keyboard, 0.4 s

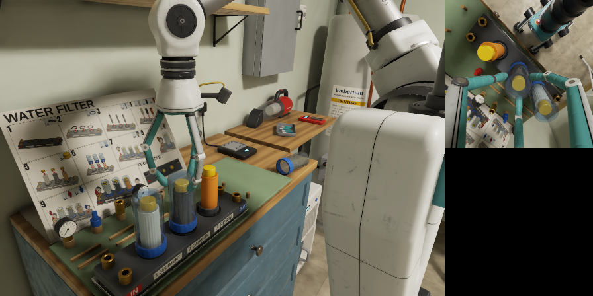R -73 275 500, 0 100 0, -38 0 -93, 49, tips 0 -31 199, 25 15 199, -28 16 200. Base. Camera 433, 1 38 93, 100 -2 0

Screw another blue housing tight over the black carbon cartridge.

> q16 z4 thumb 0 -12 2 index 15 5 4 middle -16 12 4
